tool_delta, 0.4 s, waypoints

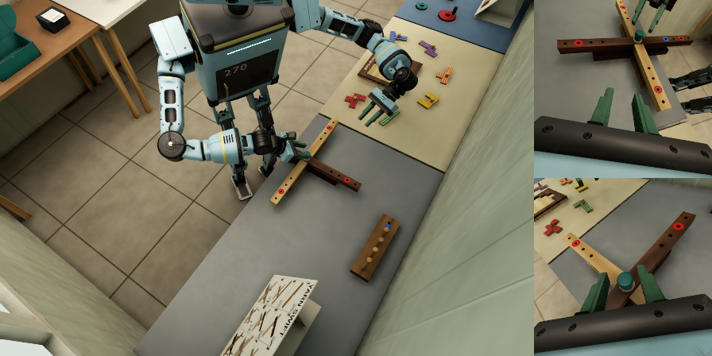R 109 1123 777, 79 58 20, 26 -1 -97, 44. L 347 1081 888, -66 63 -41, -52 1 85, 30. Base. Camera 1240, -3 86 50, 100 4 0

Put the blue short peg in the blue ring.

R544501447500500500500 L437421455541504469500 B500500500
